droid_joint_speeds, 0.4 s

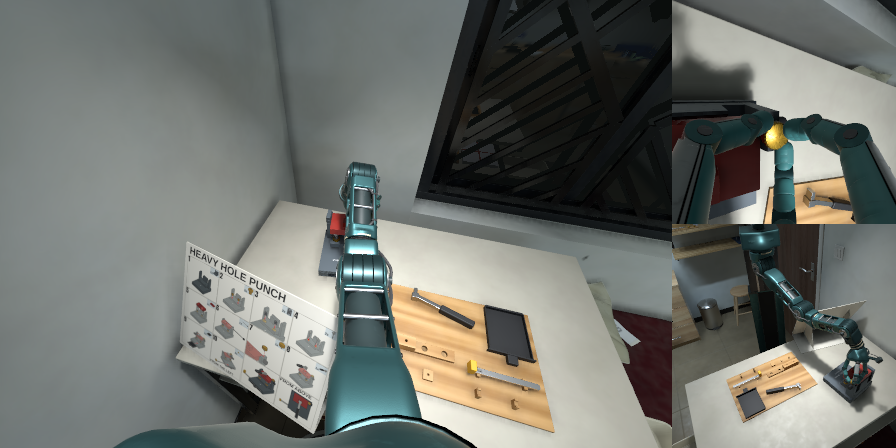R joints -31 58 48 11 -72 106, 683 304 153, 50 -24 -83, 0 -96 28, 16, tips 0 -20 152, 7 4 148, -18 10 152. Torso joints 645. Base. Head 34 46. Camera 97 46 742, 58 39 -71, 56 -83 0

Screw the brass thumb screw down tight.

[-0.11, 0.27, -0.59, -0.48, 0.37, 0.80, 0.99, 0.000, 0.006, -0.004, -0.006, -0.003, -0.003, 0.004, -0.004, -0.005, 0.000, 0.000, 0.000, 0.000, 0.00, 0.00]
